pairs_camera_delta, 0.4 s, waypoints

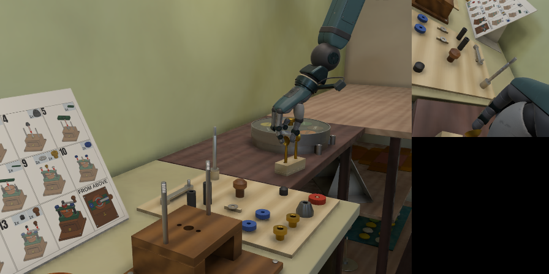R 215 2 1109, 1 97 26, -95 9 -29, 6, tips 15 31 125, 16 61 126, 6 43 74. Base. Camera 1250, -1 -97 -26

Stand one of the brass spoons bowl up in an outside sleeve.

position x=+0 y=+0 z=+0 rotation rx=+0.1 ry=+0.2 rz=+0.4 grip=-6 thumb thumb_x=+0 thumb_y=+7 thumb_z=+0 index index_x=+1 index_y=-10 index_z=+0 middle middle_x=+0 middle_y=+0 middle_z=+0 | base forward=+0 left=+0 turn_left=+0.0
